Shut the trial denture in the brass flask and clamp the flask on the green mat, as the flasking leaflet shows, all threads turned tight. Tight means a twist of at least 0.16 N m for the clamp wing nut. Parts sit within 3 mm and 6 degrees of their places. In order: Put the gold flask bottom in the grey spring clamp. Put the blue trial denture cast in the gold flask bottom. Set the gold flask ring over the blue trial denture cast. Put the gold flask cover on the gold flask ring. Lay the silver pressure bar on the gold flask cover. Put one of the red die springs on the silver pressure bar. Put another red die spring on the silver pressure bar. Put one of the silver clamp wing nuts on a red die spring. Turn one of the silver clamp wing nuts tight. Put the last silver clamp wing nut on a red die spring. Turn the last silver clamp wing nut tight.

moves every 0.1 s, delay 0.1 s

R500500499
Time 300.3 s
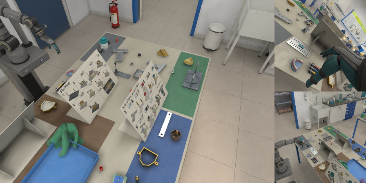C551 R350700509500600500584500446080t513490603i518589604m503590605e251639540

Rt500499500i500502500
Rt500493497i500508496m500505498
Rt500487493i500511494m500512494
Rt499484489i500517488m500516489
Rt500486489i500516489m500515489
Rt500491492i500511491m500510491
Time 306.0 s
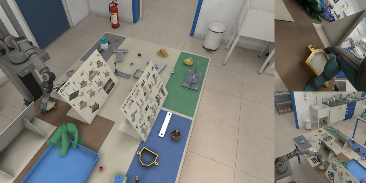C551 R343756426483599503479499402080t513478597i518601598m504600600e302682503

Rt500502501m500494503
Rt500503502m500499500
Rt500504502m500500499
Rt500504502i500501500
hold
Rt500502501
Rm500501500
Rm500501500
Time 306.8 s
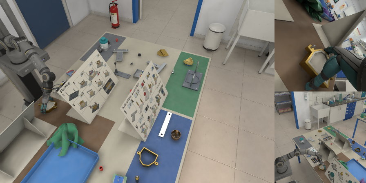C551 R343756426483599503479499402080t512484601i518601597m503598600e302682503

Rm501500500
Rt500501501m500499500
Rt500499499i500496502m500498500
Rt500502501i500494503m500497501
Rt500502500
hold
Ri500497501
Rt500501500
hold
Rm500499501
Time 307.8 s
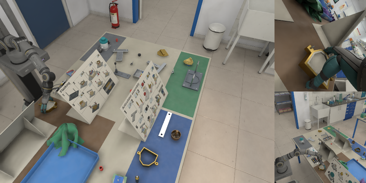C551 R343756426483599503479499402080t512487601i518597599m503596601e302682503

Rt500500501i500498502m500498501
Rt500501501
Ri500496502
Rt501503501i500495502m500497501
hold
Rm500498501
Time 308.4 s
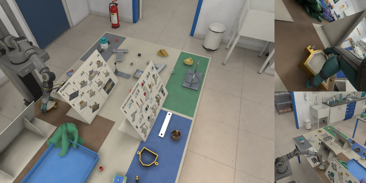C551 R343756426483599502479499402080t513489602i518595601m503594602e302682503

Rt500501500
hold
Ri499497501m500498501
hold
hold
hold
Ri500498501
hold
hold
Rt500501500
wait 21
Rt500502501i500496501m500498500
Rt500512503i499490503m500495501
Rt500523503i499483504m500491501
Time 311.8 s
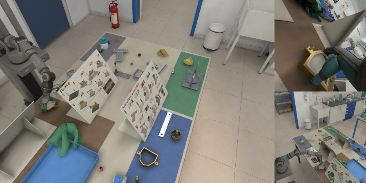C551 R343756426483599502479499402080t513493603i518591602m503592603e302682503

Rt501524502i499483504m500491501
Rt501524502m501490502
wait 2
Rt501517502i499488503m501493501
Rt500506501i500496501m500497500
Rt500499500i500501500m500500499
Rt500499499i500501499m500501499
Rt500497499i500501499m500501499
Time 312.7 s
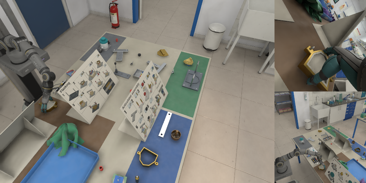C551 R343756426483599502479499402080t512492603i519593601m503593603e302682503

Rt500497499i500501499m500502499
Rt500495498i500506496m500507496
Rt501486493i499513492m501511493
Rt503485492m501510493
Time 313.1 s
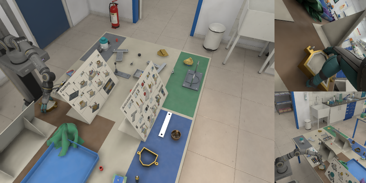C551 R343756426483599503479499402080t513485601i518599597m503599599e302682503

Rt501489494i499506497
Rt499495496
Rt498498498m500502500
Rm500501500
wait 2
R499500503
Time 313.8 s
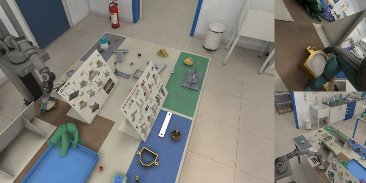C551 R343756426483599503479499402080t513473593i517605594m503606595e302682503

R499500505499499501500
R499499505
R500499503
hold
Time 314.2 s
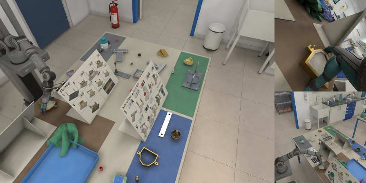C551 R343756427483598502480498402080t513473593i517605594m503606595e302680504

hold
Rt500502501i500497502m500497502
Rt500505503i500494504m500495504
Rt500504503
Ri500495503m500495503
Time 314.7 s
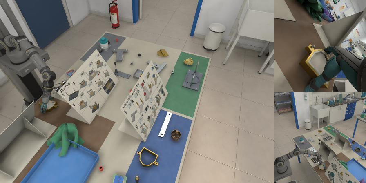C551 R343756427482598502480498402080t513477596i517600597m503602598e302681504

Rt500501501i500495503m500495503
Rt500501501i500501499m500495503
Rt500503502i500502499m500496503
Rt500504502m500495503
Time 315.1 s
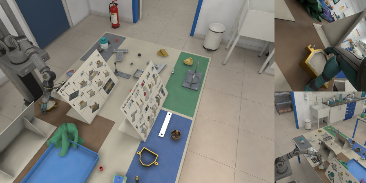C551 R343756427482598502480498402080t513479598i518600598m503597601e302681504

Rt500504502m500500499
Rt500503502m500501499
Rt500503502
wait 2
Rt500502501
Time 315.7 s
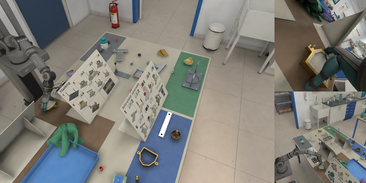C551 R343756427482598502480498402080t512485601i518601597m503598601e302681504

Rt500502501
Rt500503501
Rt500505502
hold
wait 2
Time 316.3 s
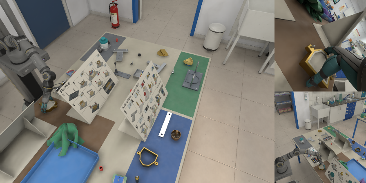C551 R343756427482598502480498402080t512490603i518601597m503598601e302681504

Rt500502501
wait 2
Rt500502501
hold
Rt501499500i500498501m500499500
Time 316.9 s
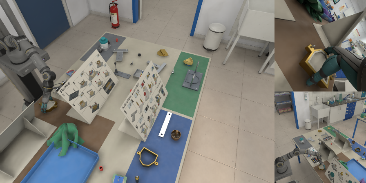C551 R343756427482598502480498402080t513493604i518599598m503596602e302681504

Rt501501501i500496502m500498501
hold
Rt500502501i500498501
Rt499504501i500496502m500495502
Rt500504501i500495503
Rm500496501
hold
hold
Rt500504501
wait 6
R500499501m501497501
hold
hold
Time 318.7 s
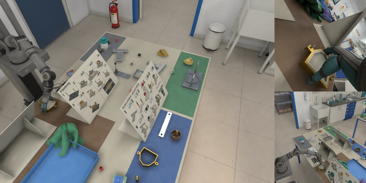C551 R343756427482598501480498402080t513494604i518598599m503595602e302680504

R500499500i499495502
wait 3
Rt501512503i499493503m500495502
Rt501523503i499486505m500491502
Rt502532502i499481506m500488502
Ri499481505
R499501499m501487502
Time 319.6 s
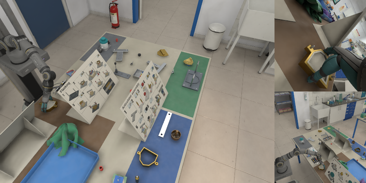C551 R343756428483598501480498402080t513498605i518595600m502595603e302680504

Rt501528501
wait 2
R499495499
R499487499
R499474499
R500459500500498500500
R501444501500493499500
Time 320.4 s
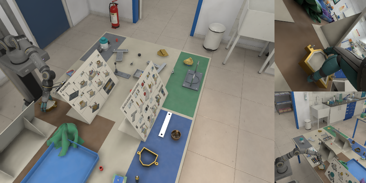C551 R343752427482598502480498402080t514498605i518595600m502595603e301677505

R503438504500487498500t499527500m503486501
R506440509500481498500
R511451515500478498500
R517465521501476498500
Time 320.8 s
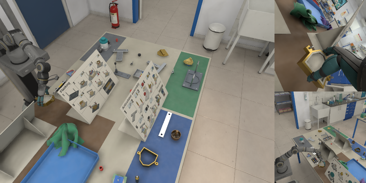C551 R345734429484599499494498400080t514499606i519594601m502594603e295665509

R521477525501476498500
R523484529501475498500
R523488530500475498500
R523489532501475498500t499528500i496484504m504486501
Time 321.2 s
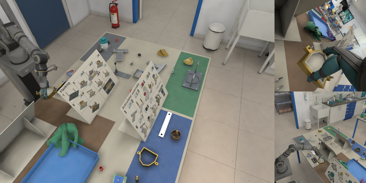C551 R351727437487599496521499402080t514499606i519594601m502595603e291658513

R522489532501475498500
R521489532501476498500
R520489533501476498500
R519489533502476498500
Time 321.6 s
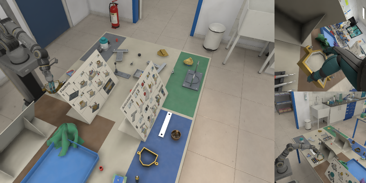C551 R359724447490599493547499412080t514499606i519594601m503595603e287654516

R519489533502475499500
R518489533502475499500e486493498
R518489533502475499500e487494497
R517489534502475498500e487494496
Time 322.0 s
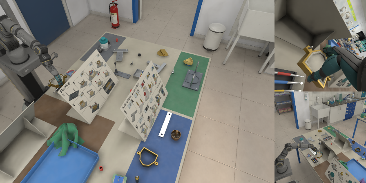C551 R365721457493600493569500428080t514499606i519594601m503595603e283651516

R516489534502475498500
R515489534502476498500
R514489534502476499500
R513489535502476499500
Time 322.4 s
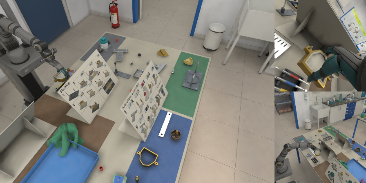C551 R370718468497600493586499449080t513499606i519594601m503595603e279650515

R513490535502475500500
R512490535502475500500
R511490535503475500500t499528500i495485504m505485502
R510489535503475499500
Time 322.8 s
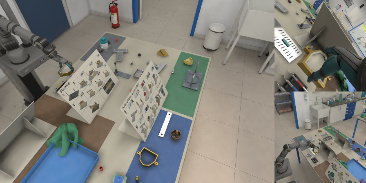C551 R374715480498600494597500474080t513499606i519594601m503595603e278650513

R509488535503475499500
R509488535502475500500
R508489535502476500500
R507490534502477500500
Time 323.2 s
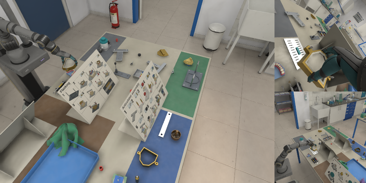C551 R378712491500600497600500502080t513499606i518595601m503595603e278651510

R506491532503478500500
R504491528502480500500
R503492524502483501500
R502494516501489500500
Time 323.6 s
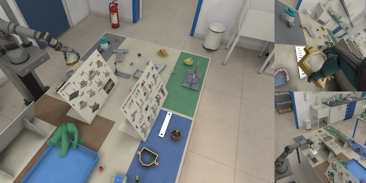C551 R380710501500600499597500526080t513499606i518595601m503595603e279653508

R501496509501494500500
hold
hold
hold
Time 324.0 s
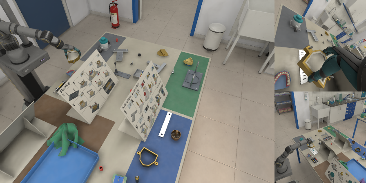C551 R380709505500600500594500533080t513499606i518595601m503595603e280654508

hold
hold
R499498499
hold
Rt501528501i495485504
R499497499
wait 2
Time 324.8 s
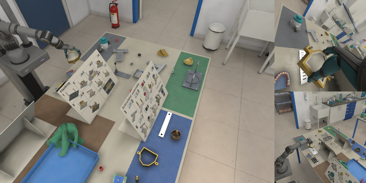C551 R380709505500600500594500533080t513498606i518595601m503595603e280654508

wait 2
Re501498505
Re503495512
R499498500e505493518
Re506492520
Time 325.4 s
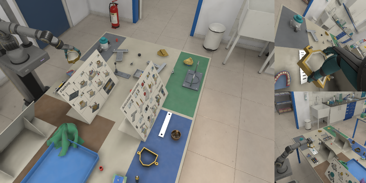C551 R380709504500600500594500533080t513498606i518595601m503595603e280653510

Re506493520
Ri494486503m505484502e507494520
Re506495518
hold
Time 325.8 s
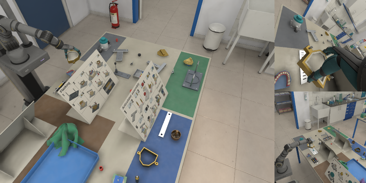C551 R380709505500600500594500533080t514498606i518595600m503595603e282651516

hold
hold
hold
hold
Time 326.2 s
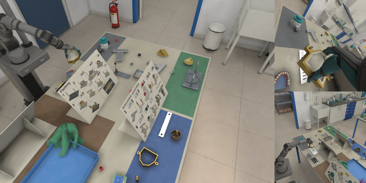C551 R380709504500600500594500533080t514498606i517595600m503595603e283651518

B500501500
B500506501
B500512501
B499519502
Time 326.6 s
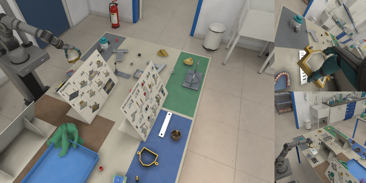C551 R381709506500600500594500533080t514498606i517595600m503595603e284651520

Rt499528500i495486504 B499526503
B499533504
B499539505
B499544505
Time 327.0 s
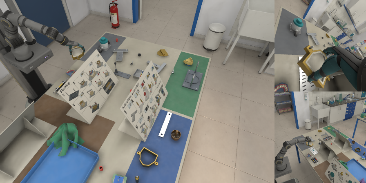C551 R388709519500600500594500534080t513499606i517595600m503595603e291651531

B498549505
R500498500 B498555506
B498560507
B498564508
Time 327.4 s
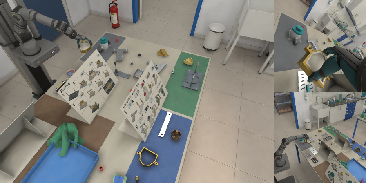C551 R400709540500600500593500536080t513499606i517595600m503595603e302651551

B498567508
B498570508
B498573508
B497575509
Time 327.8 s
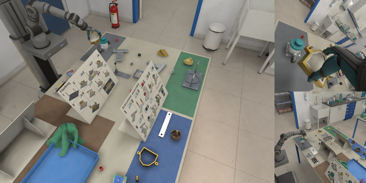C551 R414709569500600500593500538080t513499606i517595600m503595603e317651577

B497577509
B497578509
B498578509
B498577509
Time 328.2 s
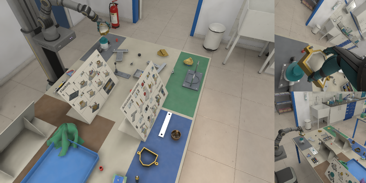C551 R430709601500600500592500540080t513499606i517595600m503595603e332651606

B497576509
B497575508
B498573508
B498570508
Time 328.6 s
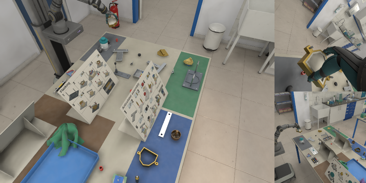C551 R444709632500600500591500542080t513499606i517595600m503595603e346651635

B498566508
B498562507
B498558507
B498554506
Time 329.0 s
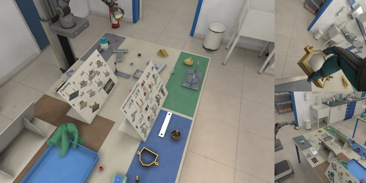C551 R456709659500600500590500544080t513499606i517595600m503595603e358651660

B498549505
B499543505
B499537505
B499531504
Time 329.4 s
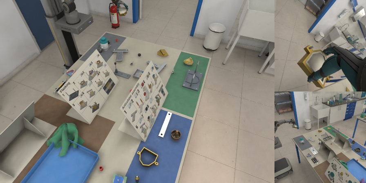C551 R463709678500600500589500546080t513499606i517595600m503595603e365651677

Rt499527500m505482502 B499524502
B500517502
B500511501
hold
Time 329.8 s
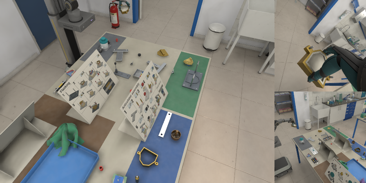C551 R467709686500600500589500546080t513499606i517595600m503595603e368651685

B500504496
B500507490
Ri496487503 B500512482
B500518475
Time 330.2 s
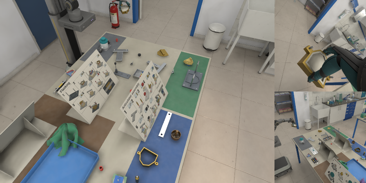C551 R467709684500600500590500544080t513499606i518595600m503595603e369651686

B501523468
B501528462
B501533455
B501538449
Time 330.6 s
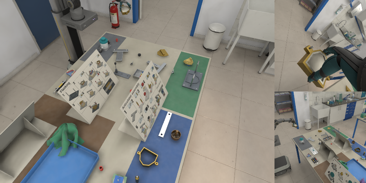C551 R469709679500600500594500534080t513499606i518595600m503595603e371651691

B502542443
B503546437
B503549432
B504553427
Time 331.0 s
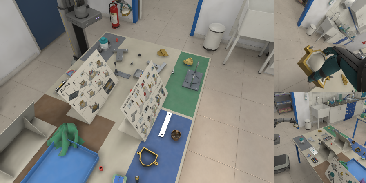C551 R470709668500600500599500515080t513499606i518595600m503595603e377651699

B504556423
B504558420
B504560417
B505562414
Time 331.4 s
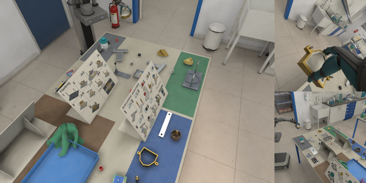C551 R470709658500600500600500495080t513499606i518595600m503595603e385651707

B505564412
B505565411
B505566410
Rt501527501i495487504 B506565410
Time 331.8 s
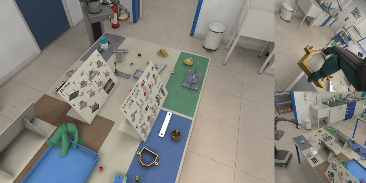C551 R466709645500600500595500470080t513499606i518595600m503595603e397651714

B506565411
B505564412
B505563413
B505561416
